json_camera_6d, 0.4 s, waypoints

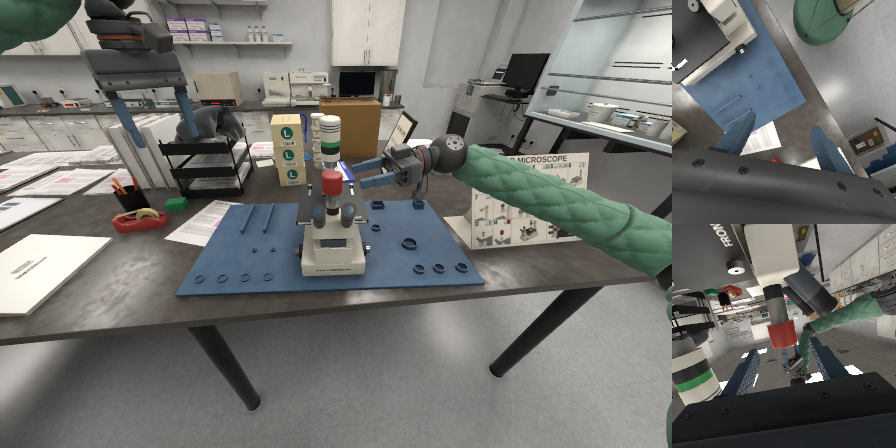R 57 -111 514, -97 25 -4, 19 59 -78, 68. L -306 -162 406, 0 80 60, -67 45 -59, 76. Base. Head -1 36. Camera 1416, 0 -80 -60
{"right": {"position": [0.057, -0.111, 0.514], "rotation": [0.169, 0.766, 0.620, 0.185, 0.593, -0.784], "gripper": 0.068}, "left": {"position": [-0.306, -0.162, 0.406], "rotation": [0.745, 0.399, -0.535, -0.667, 0.449, -0.594], "gripper": 0.076}, "base": [0.000, 0.000, 0.000], "head": [-0.025, 0.636]}

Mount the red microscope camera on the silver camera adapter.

{"right": {"position": [0.147, -0.137, 0.501], "rotation": [0.168, 0.766, 0.620, 0.187, 0.593, -0.783], "gripper": 0.068}, "left": {"position": [-0.305, -0.162, 0.406], "rotation": [0.745, 0.398, -0.536, -0.668, 0.449, -0.594], "gripper": 0.076}, "base": [0.000, 0.000, 0.000], "head": [-0.026, 0.635]}
